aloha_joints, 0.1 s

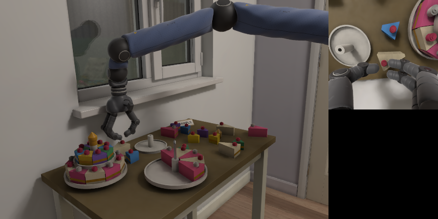R joints 104 14 -125 57 -69 28 83, 1009 -165 67, 0 1 -100, 63 78 1, 19, tips 0 -21 158, 15 20 160, -15 20 160. Torso joints 592. Base. Camera 595 790 441, 23 -94 -25, -97 -23 -4
[1.816, 0.241, -2.185, 0.996, -1.208, 0.494, 1.452, 0.12, 0.000, -0.021, 0.158, 0.015, 0.020, 0.160, -0.015, 0.020, 0.160, 0.592, 0.000, 0.000, 0.000]

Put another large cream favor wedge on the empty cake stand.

[1.815, 0.241, -2.185, 0.997, -1.207, 0.492, 1.451, 0.12, 0.000, -0.021, 0.159, 0.015, 0.020, 0.160, -0.015, 0.020, 0.160, 0.592, 0.000, 0.000, 0.000]
